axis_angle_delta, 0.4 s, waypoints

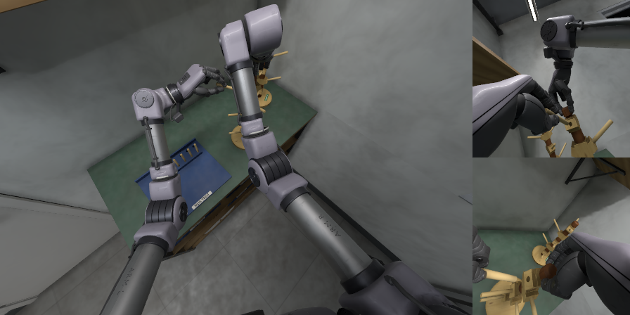R 699 -172 377, 1 0 -100, 95 -32 2, 24, tips 15 26 124, 22 65 125, 5 65 125, -12 43 56, -28 41 50. L 669 -60 388, 17 -85 -51, -30 44 -84, 0, tips 15 -37 123, 21 -53 125, 5 -53 125, -12 -43 55, -28 -40 51. Base. Camera 222 -13 753, 43 -9 -90, -21 -98 0

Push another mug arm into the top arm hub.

right position: -0.2 0.0 -1.1; rotation: 0.40 0.81 0.43 1.0; gripper: 1.1; thumb: 0.3 3.0 -1.1; index: -0.1 -1.7 -0.6; middle: 0.0 -1.4 -0.5; ring: 0.0 -0.1 0.0; little: 0.0 -0.1 0.1
left position: 0.1 -0.6 -0.2; rotation: 0.02 0.56 0.83 0.1; gripper: 0.0; thumb: 0.1 -1.4 -0.5; index: -0.1 0.8 -0.3; middle: 0.0 0.8 -0.4; ring: 0.0 0.1 0.1; little: 0.0 0.0 0.0
base: 0.0 0.0 0.0
